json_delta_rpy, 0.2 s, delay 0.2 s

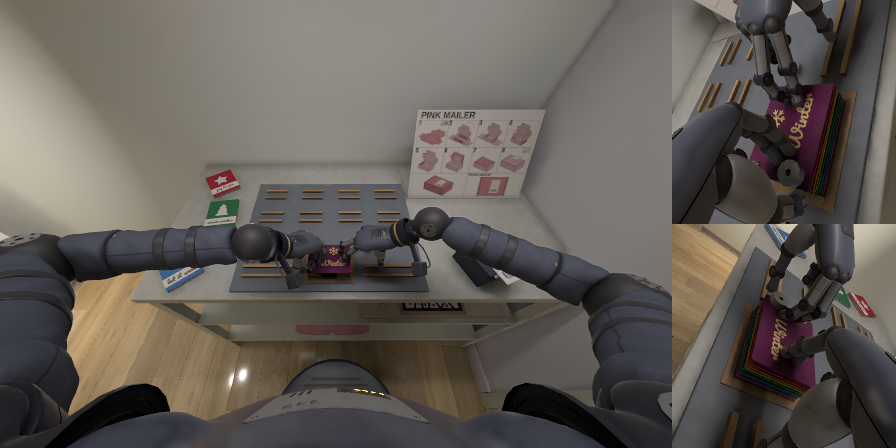R 430 -71 60, 3 15 -99, 18 97 16, 96, tips 16 -9 124, 24 102 126, 7 103 125, -10 40 66, -21 39 59. L 412 68 69, 0 1 -100, -66 75 0, 33, tips 15 -23 124, 23 -71 125, 6 -71 125, -10 -41 65, -22 -39 58. Base. Head 0 52. Camera 125 0 615, 61 0 -79, 0 -100 0

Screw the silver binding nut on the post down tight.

{"left": {"position": {"x": -0.4, "y": -1.1, "z": 0.7}, "rotation": {"roll": 0.0, "pitch": 0.0, "yaw": 13.9}, "grip": 0.17, "thumb": {"thumb_x": 0.5, "thumb_y": -2.9, "thumb_z": -0.7}, "index": {"index_x": -0.5, "index_y": 1.8, "index_z": 0.4}, "middle": {"middle_x": 0.0, "middle_y": 2.1, "middle_z": -0.1}, "ring": {"ring_x": 0.0, "ring_y": 0.0, "ring_z": -1.2}, "little": {"little_x": 0.7, "little_y": 0.1, "little_z": -0.6}}}
